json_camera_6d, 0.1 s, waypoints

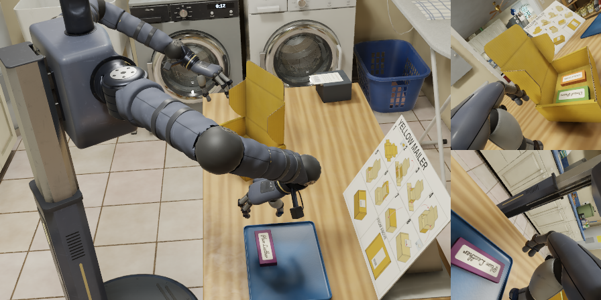R 99 165 1530, 8 55 83, -99 -2 10, 66, tips 15 6 125, 24 87 125, 7 87 126, -10 40 65, -21 39 60. L -24 -188 2014, 38 85 36, -81 12 58, 73, tips 15 -3 124, 24 -90 126, 6 -91 125, -10 -40 66, -21 -39 60. Base. Camera 1084, -7 -84 -55
{"right": {"position": [0.099, 0.165, 1.530], "rotation": [-0.073, 0.834, -0.547, -0.994, -0.019, 0.104], "gripper": 0.066, "thumb": [0.015, 0.006, 0.125], "index": [0.024, 0.087, 0.125], "middle": [0.007, 0.087, 0.126], "ring": [-0.010, 0.040, 0.065], "little": [-0.021, 0.039, 0.060]}, "left": {"position": [-0.024, -0.188, 2.014], "rotation": [-0.448, 0.507, -0.736, -0.809, 0.120, 0.575], "gripper": 0.073, "thumb": [0.015, -0.003, 0.124], "index": [0.024, -0.090, 0.126], "middle": [0.006, -0.091, 0.125], "ring": [-0.010, -0.040, 0.066], "little": [-0.021, -0.039, 0.060]}, "base": [0.000, 0.000, 0.000]}

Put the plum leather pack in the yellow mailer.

{"right": {"position": [0.101, 0.180, 1.510], "rotation": [0.044, 0.749, -0.661, -0.998, 0.068, 0.010], "gripper": 0.066, "thumb": [0.015, 0.006, 0.125], "index": [0.024, 0.087, 0.125], "middle": [0.007, 0.087, 0.126], "ring": [-0.010, 0.040, 0.065], "little": [-0.021, 0.039, 0.059]}, "left": {"position": [-0.024, -0.188, 2.014], "rotation": [-0.448, 0.507, -0.736, -0.809, 0.121, 0.575], "gripper": 0.073, "thumb": [0.015, -0.003, 0.125], "index": [0.024, -0.091, 0.125], "middle": [0.006, -0.091, 0.125], "ring": [-0.010, -0.040, 0.065], "little": [-0.021, -0.039, 0.058]}, "base": [0.000, 0.000, 0.000]}
